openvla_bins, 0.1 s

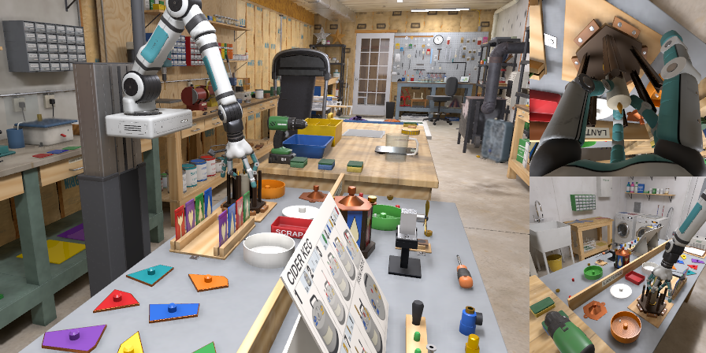R -79 0 1627, 17 90 40, 72 -39 57, 34, tips 0 -23 146, 91 -30 145, 15 21 146, -15 22 146, -91 -30 145. Base. Camera 554, 1 -97 -26

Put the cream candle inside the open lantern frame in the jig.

128 131 129 128 128 128 31 128 128 128 128 128 128 128 128 128 128 128 128 128 128 128 128 128 128
